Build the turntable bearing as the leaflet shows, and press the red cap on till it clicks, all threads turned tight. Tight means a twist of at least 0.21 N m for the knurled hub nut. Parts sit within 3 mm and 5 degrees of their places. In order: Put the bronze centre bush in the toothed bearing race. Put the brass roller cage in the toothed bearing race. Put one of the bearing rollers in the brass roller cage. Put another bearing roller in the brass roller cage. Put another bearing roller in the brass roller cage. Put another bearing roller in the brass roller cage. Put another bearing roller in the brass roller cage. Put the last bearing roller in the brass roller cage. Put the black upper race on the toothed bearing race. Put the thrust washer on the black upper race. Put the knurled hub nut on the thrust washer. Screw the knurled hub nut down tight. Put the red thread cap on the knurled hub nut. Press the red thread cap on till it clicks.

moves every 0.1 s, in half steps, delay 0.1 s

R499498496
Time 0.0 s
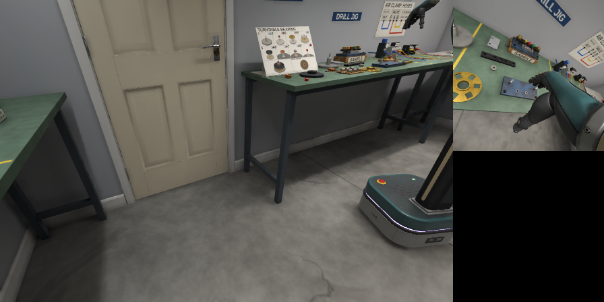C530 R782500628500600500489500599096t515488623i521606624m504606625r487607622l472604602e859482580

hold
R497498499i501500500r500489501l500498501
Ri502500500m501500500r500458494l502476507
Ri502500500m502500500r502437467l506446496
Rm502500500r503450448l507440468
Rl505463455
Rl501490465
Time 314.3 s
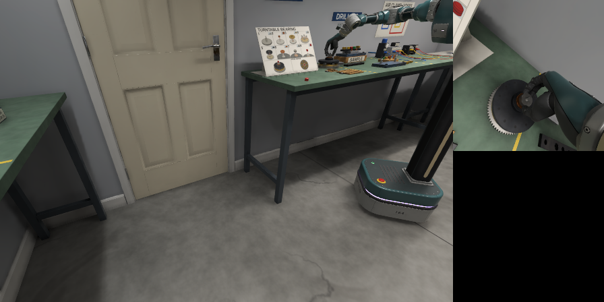C530 R682539667500600500451500587023t511527624i525565626m506566625r489543556l478542551e775483668

R501498497500512500500t510524492i497487496
R501498497500516500500m499489495
R501498497500516500500t510523493m499489496
R501498497500512500500m499490496
hold
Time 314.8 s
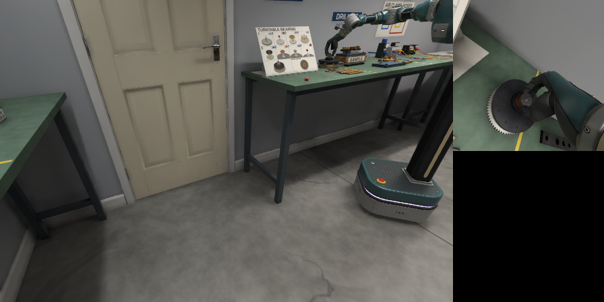C530 R682539667500600500458500591023t512527624i525565626m506565625r489543556l478542551e773484668

Rt511524492
hold
Rt512526491i496485495m500489496
R501498497500504500500t512527490
R501498497500508500500
R501498497500510500500
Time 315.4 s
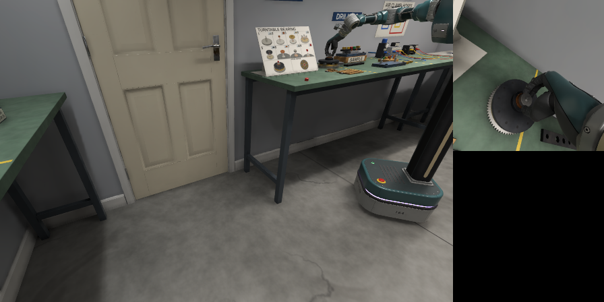C530 R682539667500600500461500592023t512527624i524566626m506565625r489543556l478542551e772484668

R501498497500512500500t513528489i498484494m500488495
hold
Rt513528490
Rt513529489i496483494
hold
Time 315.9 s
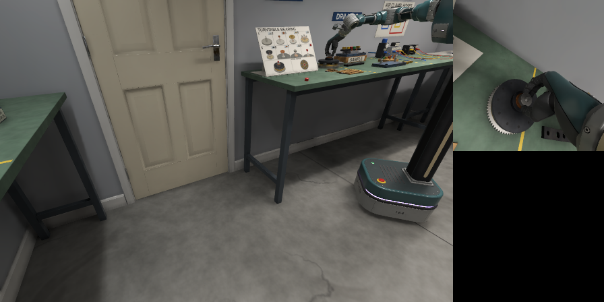C530 R682540667500600500466500594023t513527624i525565625m507565625r489543556l478542551e771484668

Rt512526491i497485495m499489496
Rt506512497i499493498m500495498
Rt500499500i501500500m501500500
Ri500501500m500501500
Rt501499500i500502500m500502500
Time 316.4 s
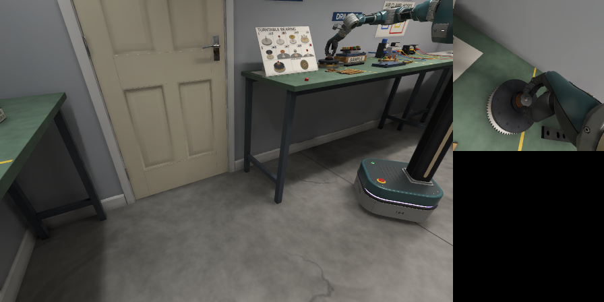C530 R682539668500600500466500594026t512525624i525566625m507566625r489543556l478542551e771484668

Rt501499500i500502500m500502500
Rt501497500i500504500m500504500
Rt502493500i500506500m500508500r500498504l501498502
Rt502495500i499505500m500505500r500499503l501497503
Rt502498500r500498506l501498505
hold
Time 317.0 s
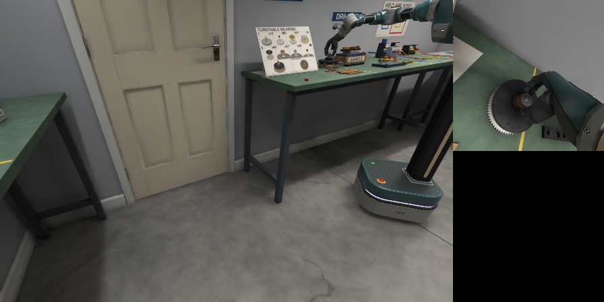C530 R682539667500600500467500594039t514519624i525573626m507574625r490542559l479540553e770484668

R501488497m499500500r500500504l500500503
R501472497r500500502
R501462497r500500502l500500502
R503462497r500500502
R503474497r500500502l501500502
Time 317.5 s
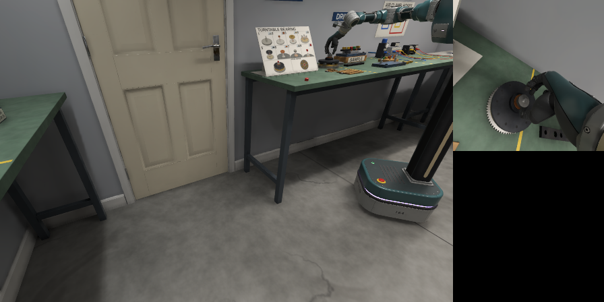C530 R682535667500600500467500594039t515520624i524574626m506574625r490541564l478539558e771483668

hold
Rr500499501
hold
hold
R496488489
R486476475500496500500
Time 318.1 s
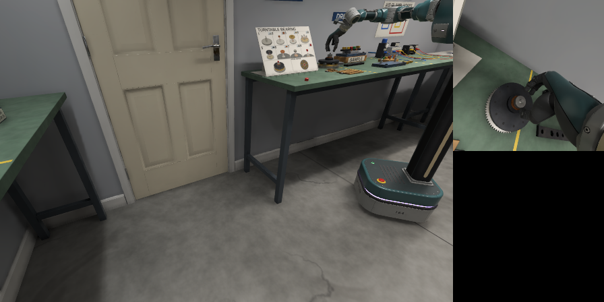C530 R682532667500600500467500594039t515520624i524574626m506574625r490540566l479539560e771482668

R469476452500490500500
R454488430500484500500i500498500m500499500
R443500412500480500500t501501500i500499500
R439508406500478500500t501511499i499494499m500495499r500500499l500500499e425500483
R439512406500478500500t500503500i500497500m500497500r501500500l500501500
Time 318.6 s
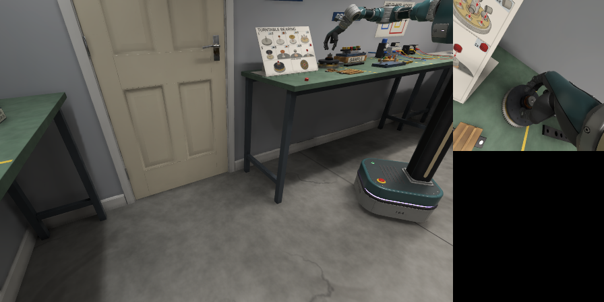C530 R673529654500600500458500591038t515520624i524573626m506573625r490540566l479539560e760482666

R439512406500478500500t500506499i500496499m500496499
R440514405500478500500t500497501i500501501m500500501l500500501
R439514406500478500500t500505499i500497499m500498499r499500500l500499500
R439514406500480500500t500498501i500501501m500501501r499500500e426506462
R439514406501480502500i500501500e429504459
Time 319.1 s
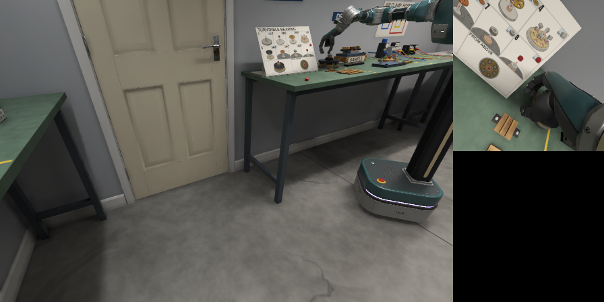C530 R657532631501600500441500581029t515525624i523569625m506569625r490540566l479539560e740484659

R440514405501478502500e428508452
R441516407500478500500e431512449
R439514408500478500500e435512446
R439514408500478500500e438508442
R439514406501478502500e441506439
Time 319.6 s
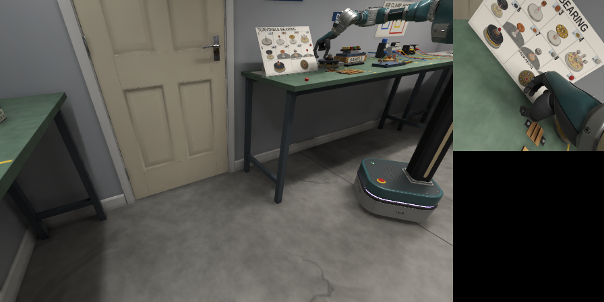C530 R641536607501600500427500568031t515524625i524570625m506570626r490540566l478539559e721486647

R440514405501480502500
R440514405500480500500
R440514405498478501500
R439514408498478501500e454510423
R439516408501478502500e455508416
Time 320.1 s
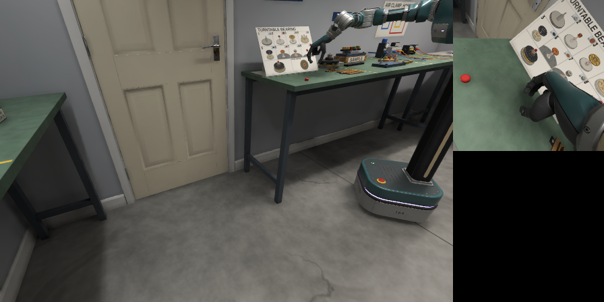C530 R625540584501600500415501553031t515524625i524570625m506570626r490540566l478539559e706488629

R439516408501478502500e457510409
R441520407501478502500e465512408
R447524415498482501500e472512410
R455532425498484501500
R469538452501488502500
